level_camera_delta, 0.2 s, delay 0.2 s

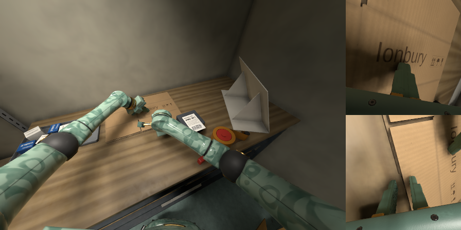R -87 509 416, -21 82 53, -30 -57 76, 23. L -166 503 546, 48 76 44, 72 -63 29, 0. Base. Head 3 45. Camera 531, 0 71 71, 100 0 0

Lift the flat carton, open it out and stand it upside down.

R501503512500500499501 L500505500500500501500 B500500500
